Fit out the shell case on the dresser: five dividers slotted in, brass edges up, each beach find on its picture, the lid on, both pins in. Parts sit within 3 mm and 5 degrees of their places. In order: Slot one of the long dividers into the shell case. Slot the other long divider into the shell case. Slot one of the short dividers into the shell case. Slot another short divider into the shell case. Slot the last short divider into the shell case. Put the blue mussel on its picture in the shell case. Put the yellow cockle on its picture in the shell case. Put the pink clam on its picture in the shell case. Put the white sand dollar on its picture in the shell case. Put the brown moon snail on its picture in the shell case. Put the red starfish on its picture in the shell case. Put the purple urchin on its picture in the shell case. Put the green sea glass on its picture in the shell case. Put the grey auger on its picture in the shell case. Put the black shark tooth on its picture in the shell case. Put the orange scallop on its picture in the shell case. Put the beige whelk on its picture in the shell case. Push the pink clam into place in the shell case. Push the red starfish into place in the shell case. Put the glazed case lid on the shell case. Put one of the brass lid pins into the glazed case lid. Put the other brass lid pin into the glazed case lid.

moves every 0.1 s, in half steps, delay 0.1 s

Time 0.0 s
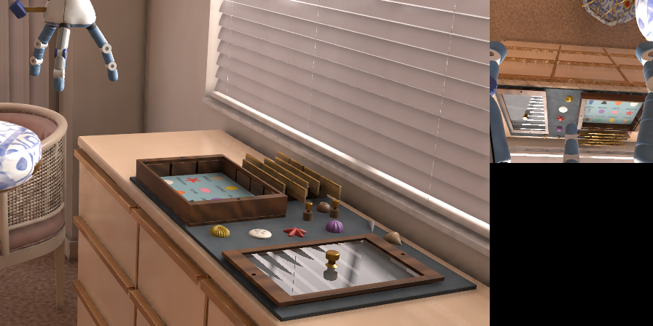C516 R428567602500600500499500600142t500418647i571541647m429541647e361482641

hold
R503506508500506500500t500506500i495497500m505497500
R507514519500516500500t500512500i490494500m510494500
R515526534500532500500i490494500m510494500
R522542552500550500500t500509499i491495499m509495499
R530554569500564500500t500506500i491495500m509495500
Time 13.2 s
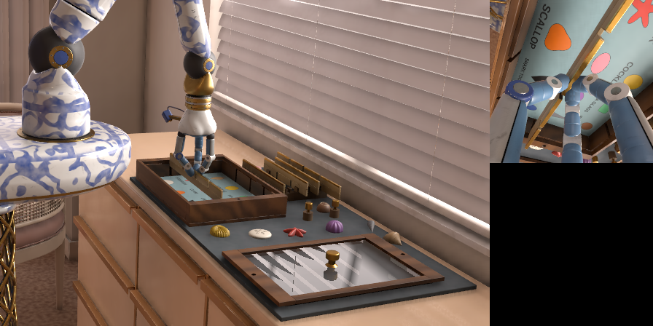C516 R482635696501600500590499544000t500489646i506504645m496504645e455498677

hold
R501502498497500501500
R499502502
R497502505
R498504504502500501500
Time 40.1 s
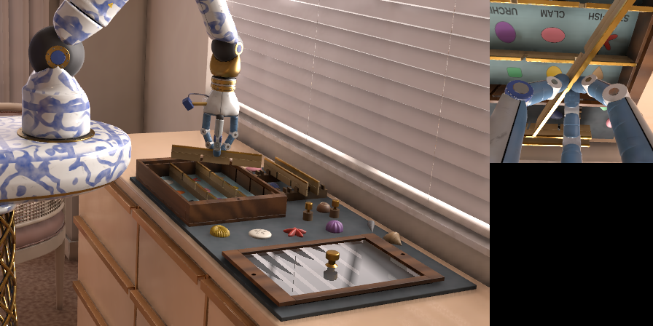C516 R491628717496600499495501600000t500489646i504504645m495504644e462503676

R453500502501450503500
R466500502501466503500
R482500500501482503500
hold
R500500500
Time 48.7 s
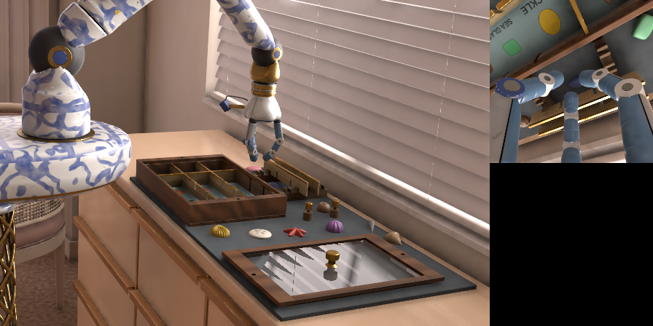C516 R521630721499600499562501579021t500481646i516509647m484509646e472516683

R566502511502554496500
R543502507501534498500
R521500503501516498500
hold
hold
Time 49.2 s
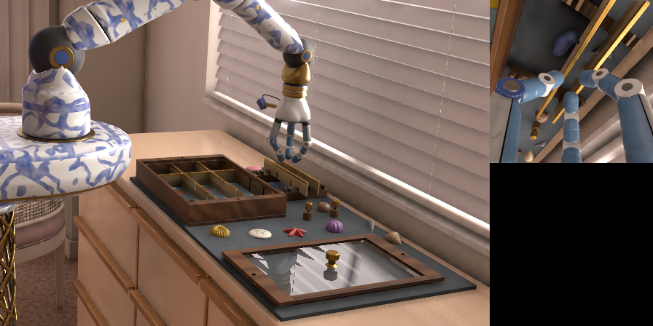C516 R537630723499600500590501544021t500481646i516509647m484509646e477526688

hold
R498518499
R497536496
R497542496e513520495
R499536497e512518497
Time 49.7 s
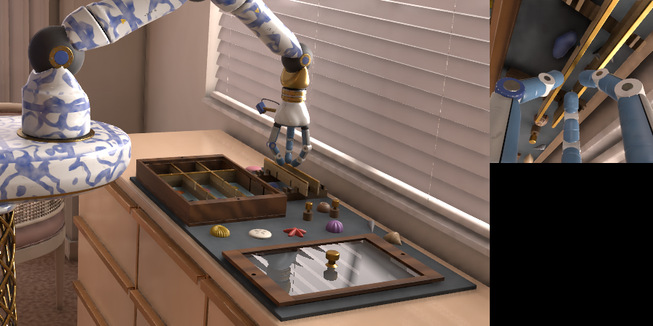C516 R537634723499600500590501544021t500481646i516509647m484509646e478527688

R498520499
R499506502
hold
Rt500502500i498499500m501499500
Rt500504500i496498500m503498500
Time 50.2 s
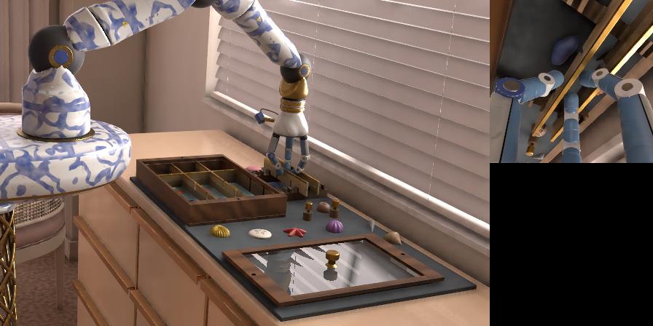C516 R536639723499600500590500544021t500481646i516509647m484509646e480530688

hold
Rt500504501i496497500m504498501
Rt500504500i496497500m504498500
Rt500504500i496497500m504498500
Rt500506500i495497500m505498500
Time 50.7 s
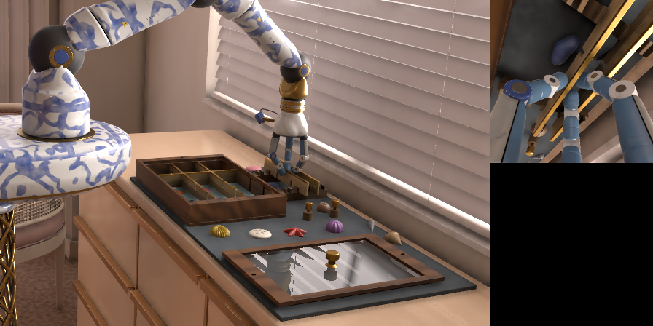C516 R536639723499600500590500544010t500487647i511506647m488507647e480530688

Rt500501500i495497500m504498500
Rt500500499i494496499m499500500
Rt500507496i492495495m507495496
Rt500519490i480488485m520488486
Rt500529483i471482473m530482474
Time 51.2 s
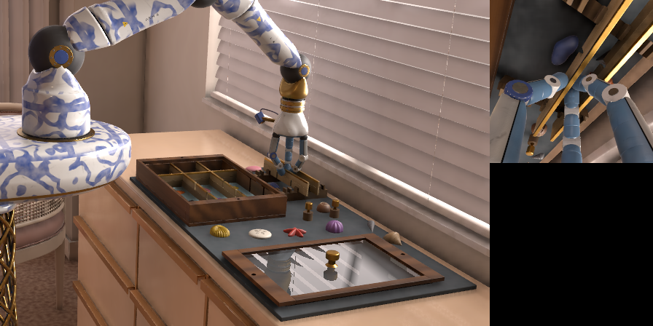C516 R536639723499600500590500544003t500488647i505505647m492505646e480530688

Rt500530480i469480469m532481470
hold
Rm530481471
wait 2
R502486501
R502470501
R501454498
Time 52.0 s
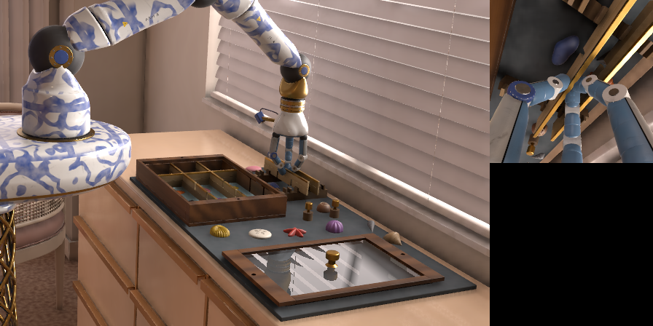C516 R536638723499600500590501544000t500490646i504505646m494505645e479529688

R495446496500496500500
R475460488499476502500
R453480478499454502500
R439494469501442503500
R432498466500438504500
